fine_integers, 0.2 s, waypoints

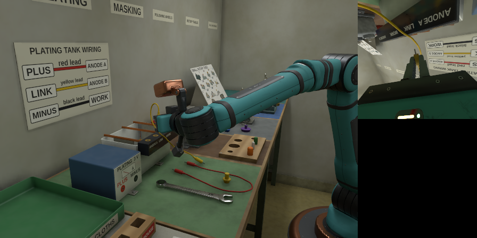R 699 521 184, 84 -52 -15, 53 85 -2, 10. Camera 263 1226 415, 44 -85 -27, -89 -46 0
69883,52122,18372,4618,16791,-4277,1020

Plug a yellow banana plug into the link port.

70984,52316,16445,4914,16498,-4335,0
